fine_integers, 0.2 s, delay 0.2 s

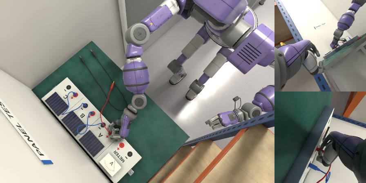R 780 -11 56, 80 -49 -36, 49 87 -10, 0, tips 18 36 106, 18 56 108, 7 45 62, -10 43 56. L 406 280 42, 74 -34 -57, -52 25 -82, 11, tips 18 -29 106, 18 -66 107, 6 -43 74, -10 -40 66. Base. Camera 755 173 1123, -20 -22 -96, -72 69 -1
78027,-1116,5581,4358,19147,-4321,0,1822,3617,10569,1844,5624,10845,676,4549,6217,-1008,4281,5557,40592,28018,4247,-12976,20395,-10567,1073,1778,-2857,10639,1775,-6553,10732,644,-4308,7440,-1005,-4001,6612,0,0,0

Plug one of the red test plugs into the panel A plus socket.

78026,-1117,5782,4350,19155,-4351,0,1815,3557,10577,1845,5616,10843,678,4547,6226,-1010,4278,5564,40577,28021,4232,-12975,20393,-10565,1112,1780,-2811,10626,1772,-6558,10727,641,-4308,7448,-1004,-4008,6660,1,-24,0
